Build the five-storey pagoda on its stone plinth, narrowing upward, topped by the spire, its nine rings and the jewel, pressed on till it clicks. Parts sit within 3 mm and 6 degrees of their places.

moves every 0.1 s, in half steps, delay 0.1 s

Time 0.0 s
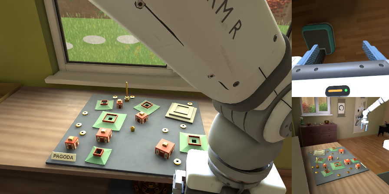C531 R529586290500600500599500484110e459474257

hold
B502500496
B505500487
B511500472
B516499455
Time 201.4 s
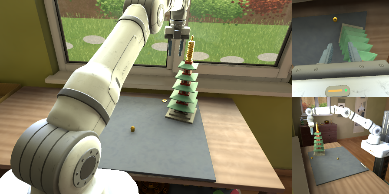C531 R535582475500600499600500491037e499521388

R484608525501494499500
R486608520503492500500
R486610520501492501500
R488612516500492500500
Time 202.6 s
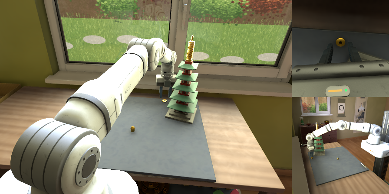C531 R529645483500600500600500505037e499553400

hold
hold
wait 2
R500510500
R501522499
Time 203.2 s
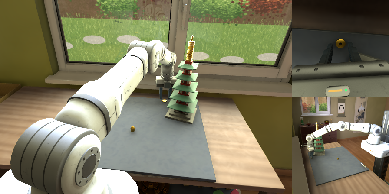C531 R529646483500600499600500506037e499556400

R501526499
R500518500
hold
R500502500
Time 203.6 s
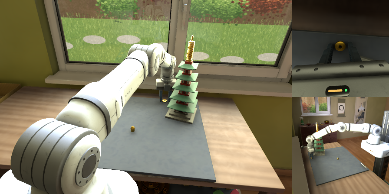C531 R529650483500600499600500506037e500558401

R500500500500500500485
hold
hold
R500498500
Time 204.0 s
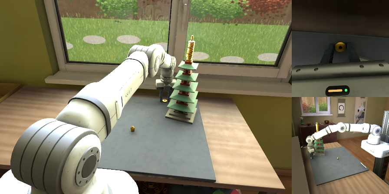C531 R529651483500600499600500506028e499559401

hold
hold
R500500500500500500495
hold
hold
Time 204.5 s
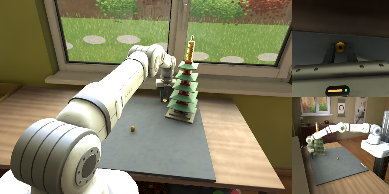C531 R529651483500600499600500506025e499559401

hold
R501482499
R501462499500502500500
R501432499500504500500
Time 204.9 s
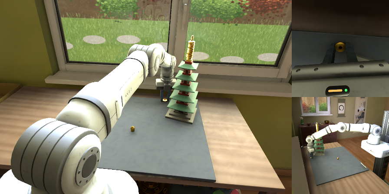C531 R529649483500600499600500506025e499558401

R500412497500508500500
R503396495500510500500
R503390492500510500500
R506390489500510500500
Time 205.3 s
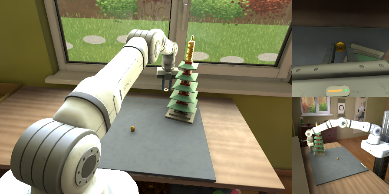C531 R530627482500600500600500499025e499542398

R508390488500510500500
R511392485500510500500
R510392484499510501500
R513392481499510501500
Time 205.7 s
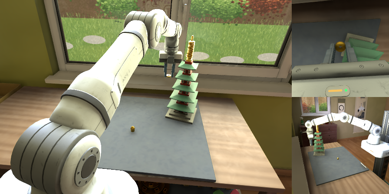C531 R532604479500600500600500492025e499530393

R514392480500510500500
R516394475500508500500
R516396473500506500500
R520396472
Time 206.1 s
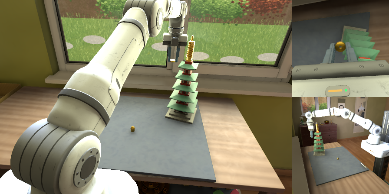C531 R535582475500600500599500486025e499521388

R520396469
R522398465
R525400462
R528402459
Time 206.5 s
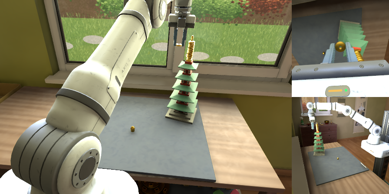C531 R540560468500600500599500485025e501515384

R530408455
R531422451
R531440451
R527480461497500500500
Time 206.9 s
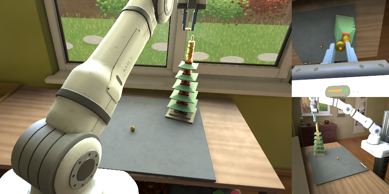C531 R547544458500600500599500485025e504511379

R520512472
R510530484
R503524492
R500514497
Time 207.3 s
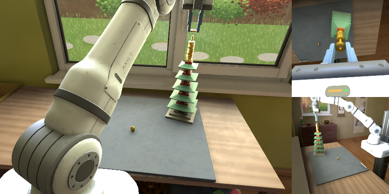C531 R549547454500600499599500485025e504506375

hold
hold
hold
R500502500
R500506500
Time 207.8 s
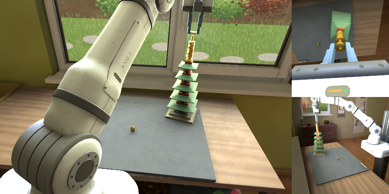C531 R549548454500600499599500485025e504506375

R500508500
R500508500
R500508500
R500510500
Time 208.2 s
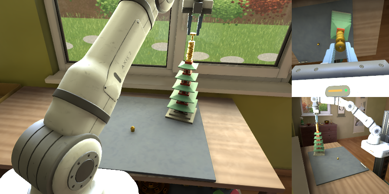C531 R549550454500600499599500485025e504505374

R500516500
R500524500
R500522500
R499516499
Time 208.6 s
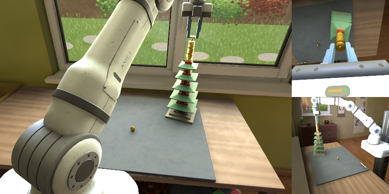C531 R549553454500600499599500485025e503505374

R499508499
hold
hold
R500500500500500500511
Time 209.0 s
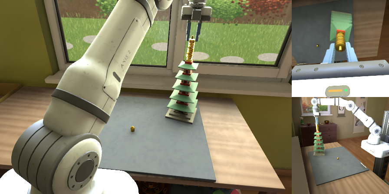C531 R549556454500600499599500485025e503504374

hold
hold
hold
R500496500
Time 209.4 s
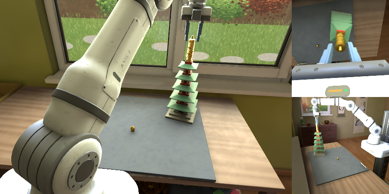C531 R549556454500600499599500485036e503504374

R500484500
R501470499
R499460496
R495462488
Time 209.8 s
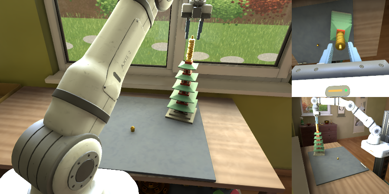C531 R549553454500600499599500485036e503505374

R485488468
R474520446500502500495
R463548434
R455564433
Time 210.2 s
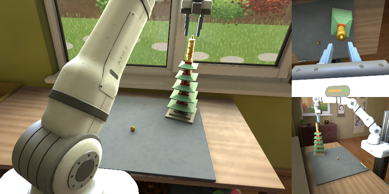C531 R546552446500600499599500484036e498493364

R451576439500502500500
R450578443
R448580447
R445582453
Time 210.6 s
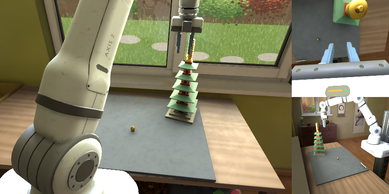C531 R536567434500600499599500484031e490484354

R445584458500502500500
R443584462
R441584467500502500500
R439586471
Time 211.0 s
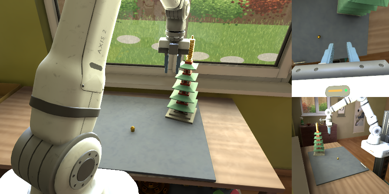C531 R525583426500600500598500483031e487481351

R441586475499502501500
R439586479
R436588482500502500500
R436588485
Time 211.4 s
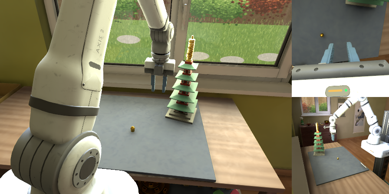C531 R511603420500600499598500481031e484483356

R437586489501502501500
R438586493
R438588496500502500500
R439588500
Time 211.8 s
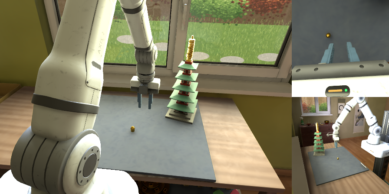C531 R499620418500600500598500480031e482487363

R450580504
R463568503501502501500
R479548503
R490530501
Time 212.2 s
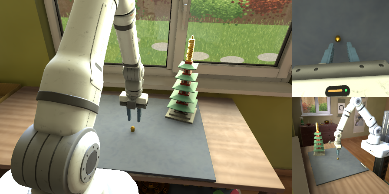C531 R488638418500600499598500479031e479497376

R497514500
hold
hold
hold
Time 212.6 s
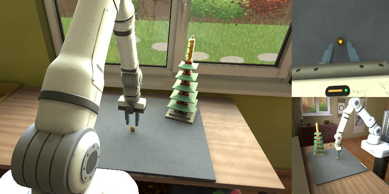C531 R487641418500600500598500479031e479498377

hold
R501508501
R501520501
R500532500
R499536499
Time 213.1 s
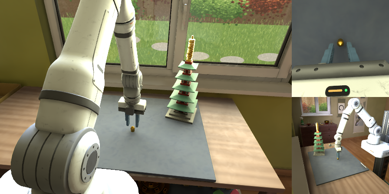C531 R487645418500600500598500479031e480501379

R500528500
R500518500
hold
hold
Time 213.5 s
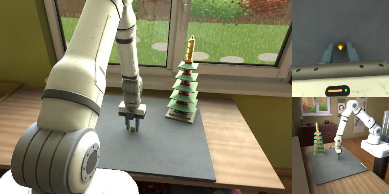C531 R487649418500600500598500479031e480504382

R500500500500500500469
hold
hold
hold
hold
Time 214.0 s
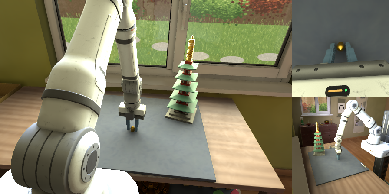C531 R487649418500600500598500479021e480504382

hold
hold
hold
R501482499
R503460500
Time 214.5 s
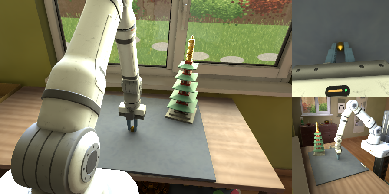C531 R487648418500600500598500479018e480503381

R505430503
R511406506
R521394511
R529392515
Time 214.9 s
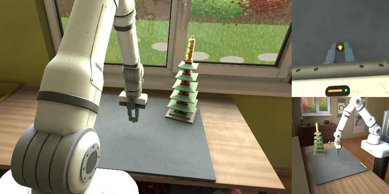C531 R490630419500600500598500479018e479492370

R537394521
R541394525
R545398527
R548400527
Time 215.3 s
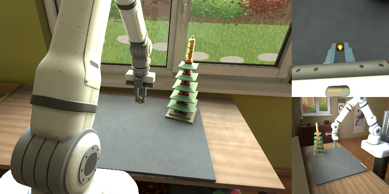C531 R498608424500600500598500479018e480484359

R552404529
R555404532
R556408533
R559408533
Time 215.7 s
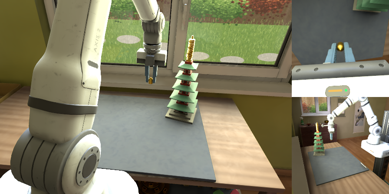C531 R509588431500600500598500479018e482482355

R562410534
R563412535
R564414537
R566416538
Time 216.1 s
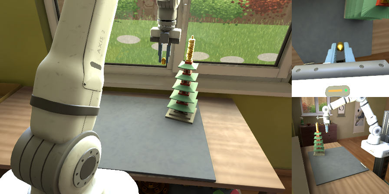C531 R523569439500600500598500479018e486484356

R567418540
R571422541
R574426541
R574432541
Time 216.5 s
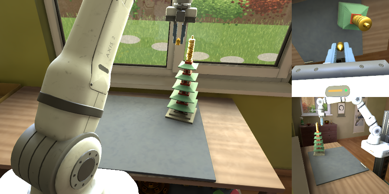C531 R537552447500600500598500479018e494492364

R567450540
R556470533
R535496522
R516514510
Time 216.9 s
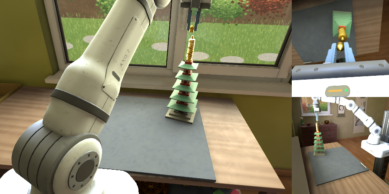C531 R548545453500600500598500479018e502503373

R504514502
hold
hold
hold
R500504500
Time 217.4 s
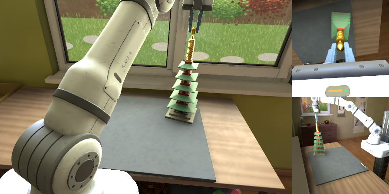C531 R549547454500600500598500479018e504506375

R500508500
R500512500
R499512499
R499512499
